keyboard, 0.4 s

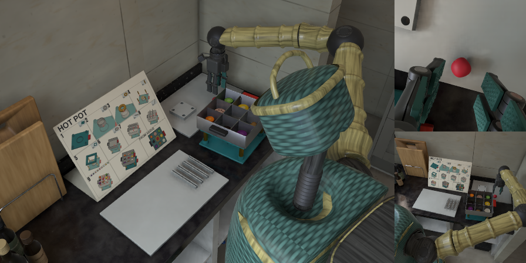R 77 1014 1422, 0 100 -1, 62 0 79, 49. Base. Camera 1121, 0 67 74, 100 1 0

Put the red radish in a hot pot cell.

> d1 f24 w2 k1
